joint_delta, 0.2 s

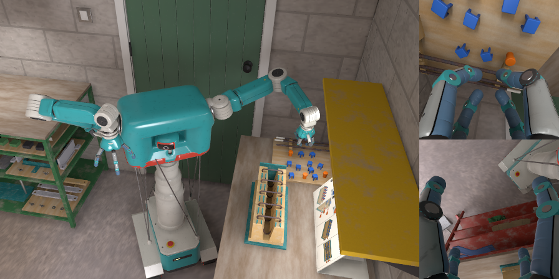R joints 152 84 -112 121 -46 92 147, 321 -269 289, 0 0 -100, 0 100 0, 126, tips 0 -73 123, 72 0 123, 0 72 123, -72 0 123. L joints 87 115 -86 102 -82 100 -57, 287 620 137, -26 18 -95, 45 -85 -28, 28, tips 0 21 123, 21 0 123, 0 -21 123, -21 0 124. Torso joints 311. Base. Camera 1494 -293 1287, -74 26 -62, 33 95 1

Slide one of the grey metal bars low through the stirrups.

Rm500500500 L459526475472472487357500t500500500i500500500m500500500r500500500 B500500500
